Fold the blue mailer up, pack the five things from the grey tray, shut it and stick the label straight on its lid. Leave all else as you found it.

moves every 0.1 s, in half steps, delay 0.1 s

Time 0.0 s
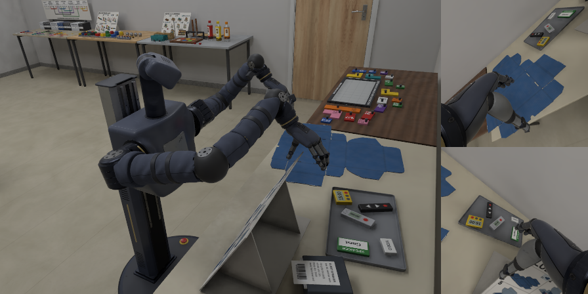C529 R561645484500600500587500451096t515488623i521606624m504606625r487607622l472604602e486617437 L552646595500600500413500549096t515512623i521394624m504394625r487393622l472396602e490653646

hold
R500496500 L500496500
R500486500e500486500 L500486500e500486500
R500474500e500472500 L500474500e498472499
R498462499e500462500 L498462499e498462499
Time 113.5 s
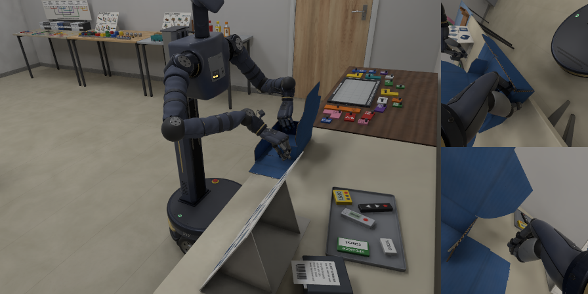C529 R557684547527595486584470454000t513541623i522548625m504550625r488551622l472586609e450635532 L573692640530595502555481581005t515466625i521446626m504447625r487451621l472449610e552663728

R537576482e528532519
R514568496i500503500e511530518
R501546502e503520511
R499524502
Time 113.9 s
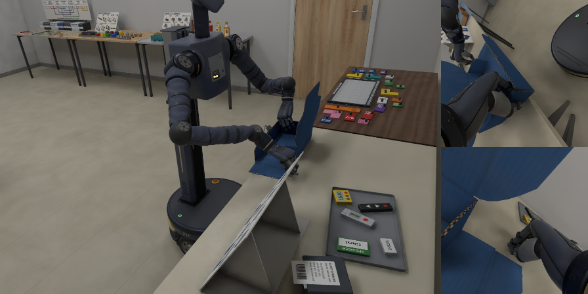C529 R562697545527595485584469454000t513542623i522549625m504550625r488551622l472586609e454641535 L573692640530595502555481581005t515466625i521446626m504447625r487451621l472449610e551663728

R500518500t501504498i500501499m501498499
R500522500t502511495i500497498m501496498l500499500
R491522503t503516493i500494497m501494498
R483520509t503514494i500495497
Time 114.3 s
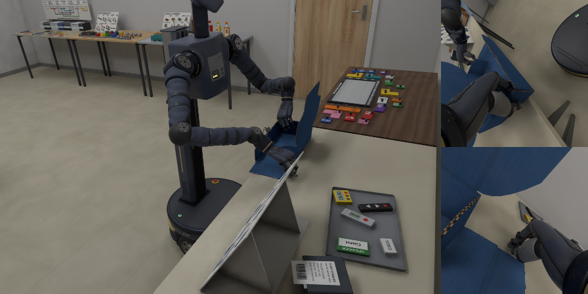C529 R561698545528595485583468455000t512545621i523547625m504551625r488551622l472585609e453642535 L572692640530595502555481581005t515466625i521445626m504447625r487451621l472449610e551663728

R475518513t503514494i499495497m500494497l500499500 L498504501
R471518514503500503500i498496497 L492504506
R473518513503502503500t504513495i498496497 L488504507
R478512510503502503500t504512496i498494497m501491497r500497500 L488504507500502500500t501484495i500509497m501503499r501503499
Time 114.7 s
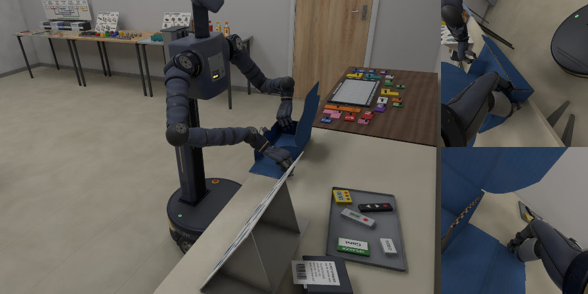C529 R557698547528595485583468454000t512547621i522546624m503553625r488551622l472584609e451642535 L571692641530595502555481581005t515466625i521445626m504447625r487451621l472449610e551663729

R486482506508500502500t503500501i500503501m501501500r499507502l500501500 Lt500495499i500503499m500501500r500501500
R491448503516498503500t503475504i500525504m500518502r499520502l501502500 Lt500501500i500499500m500499500r500499500l500499500
R484430512530496498500t501462503i501542503m500535500r498539500l500507499 L498502501502500501500t500502500i499498500m500498500r500498500l500497500
R464440523540494498500t502465502i500536501m500528499r500529500l500507499e452442473 L499498502501500502500t500502500i500496500m500496500r500496500l500496500
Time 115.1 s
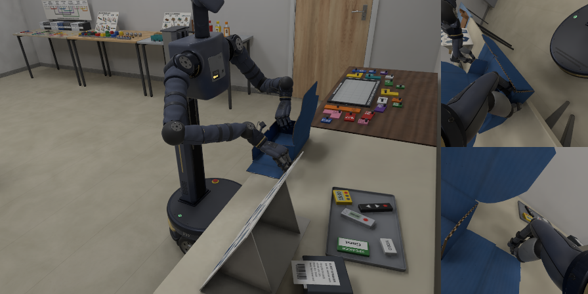C529 R554691549528596493583472452010t513535624i523557627m503563627r486563624l473586609e447639534 L570692642530595502556481581008t514468625i521445626m504447625r487450622l472449610e550663730

R452450527545494497500t501477499i498520497m501515498r500514499e442438476 L507478496497496510500t500503500i500495500m500495500r500495500l500495500
R450458529547492497500i498509497m501507499r501505499l501500500 L517458493493492517500t500510499i500486499m500488499r500485500l500486500
R449460531547492495500r501504498 L521448492494490521500t501507499i500488499m500487500r500487500l500484500
R448460533547494495500 L524448490494490521500t501504500i500492500r501492500
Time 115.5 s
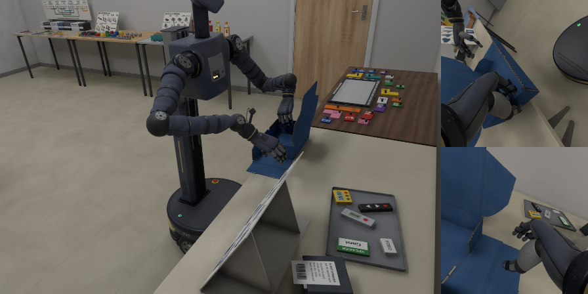C529 R544681556530592526585487449067t515505624i521587626m504587625r487587623l472592608e436627529 L572686641522598500554488583024t514475625i521435625m504438625r487439622l472438610e552662729

R446464540545494497500 L524448490494490521500i500498500r500493500l500493500
R441470549536494498500 L519452487494490519500t500502500i500498500m500496500r500493500l500495500
R441482557523496499500 L501470461497490516500t500510500i500490500m500489500r500486500l500488500
R446494561 L484492435501490511500t500518500i500481500m500481500r500480500l501484500
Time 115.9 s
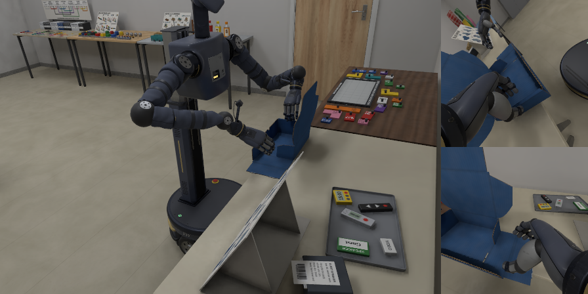C529 R531673569531579553587500451069t515504624i521589625m504589625r487590621l473591608e421615529 L575675636505600497548500588038t515479625i521427625m504427625r487427622l472424610e558661721

R468500538 L477510422502488509500t500523500i500477500m500478501r500481501l500478496e498518430
R488500511 L478522427502490507500m500483500r500483500e489520438
R499500502 L485548452501494504500
L494570477499496502500l500498499
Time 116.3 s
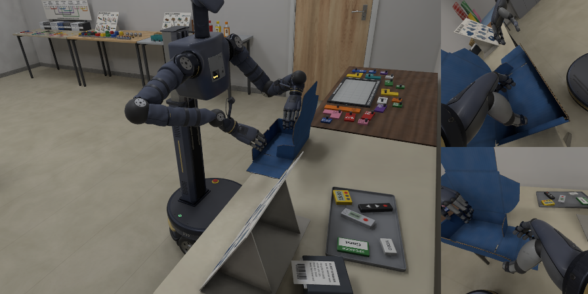C529 R526673574530578554587500451069t515504624i521589625m504589625r487590621l473591608e418614530 L571681621500600499542501591082t515502625i521405625m504404625r488404622l472403606e557664709

L497582495i500499500
L498580499
L500560500
L500536500
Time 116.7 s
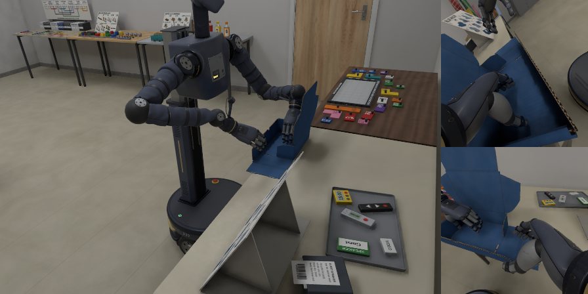C529 R526672574530578554587500451069t515504624i521589625m504589625r487590621l473591608e418614530 L570696620499600499541501591084t515502624i521404625m504403625r488403622l472404607e552667710

L499522502
L499526504
L501528504
hold
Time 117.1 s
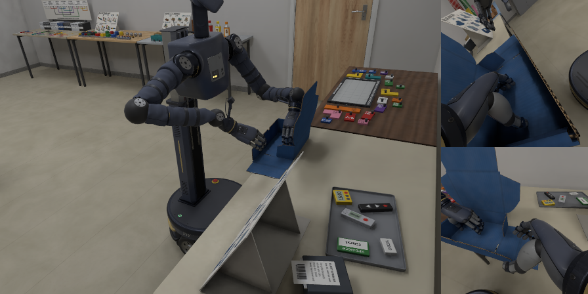C529 R526672574531578554587500451069t515504624i521589625m504589625r487590621l473591608e418614530 L570697620501600498541501591086t515505624i521404625m504405624r488403622l472404607e551668710

R504502499502500501500
Lt500496500
Lt500496501m500498502
hold
Lt500495501m500497502
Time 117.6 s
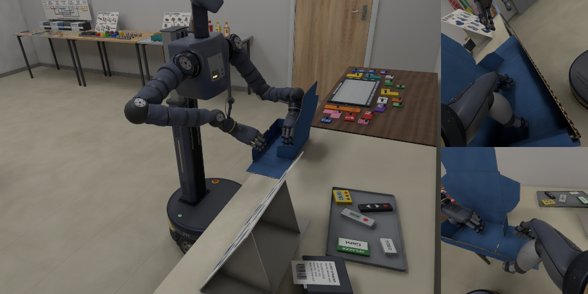C529 R526672574531578555587500451069t515504624i521589625m504589625r487590621l473591608e418614530 L570697620501600498541501591086t515505624i521403625m504405625r488403622l472404607e551668711

R505502497
R507502498 Lt500495501
Lt500494501
hold
Lm500497501
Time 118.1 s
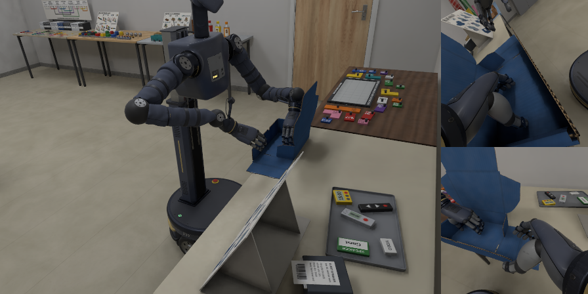C529 R526673574530578555587500451069t515504624i521589625m504589625r487590621l473591608e419614530 L570697620501600498541502591085t515504624i521403625m504404625r488403622l472404607e551668711

hold
R506516502 Lt499493501
R513542506 Lm500497502
R516560509
R517566511498498501500 Lm500497502
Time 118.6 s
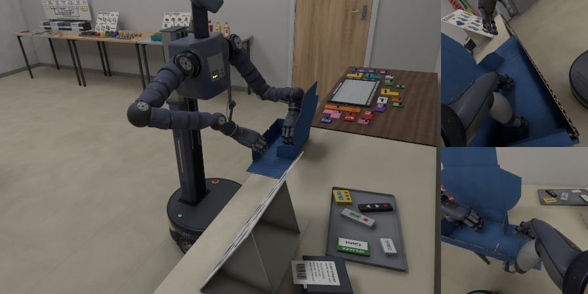C529 R528680575530578555587500451069t515504624i521589625m504589625r487590621l473591608e421620530 L570697620501600498540502591085t515504624i521403625m504404625r488403622l472404607e551668711

R522560509 Lt499493501
R534552500
R545536490 Lt499492501m499496501
R557516484e547520495
